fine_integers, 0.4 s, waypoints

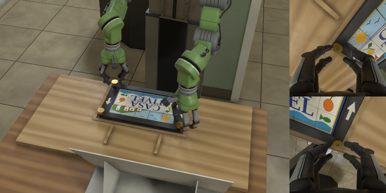R 335 -121 57, 0 0 -100, 51 -86 0, 32, tips 18 -23 147, 18 24 147, -18 23 147, -18 -23 146. L 472 211 57, 0 0 -100, -74 -67 0, 31, tips 19 24 147, 18 -23 147, -18 -24 147, -18 23 146. Base. Camera 1394 403 1004, -70 -26 -66, -35 94 1
33498,-12121,5654,30304,8249,-62,3164,1816,-2348,14702,1842,2417,14704,-1842,2301,14688,-1842,-2336,14628,47242,21085,5725,-28695,12745,25,3081,1860,2367,14674,1842,-2314,14665,-1842,-2365,14669,-1842,2318,14628,0,0,0

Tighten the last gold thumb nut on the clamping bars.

33616,-12401,5622,29506,10743,-69,3145,1816,-2316,14693,1842,2394,14702,-1842,2311,14694,-1842,-2310,14633,46994,20985,5655,-29682,10312,24,3074,1859,2322,14646,1842,-2323,14659,-1842,-2408,14620,-1842,2329,14617,0,15,0
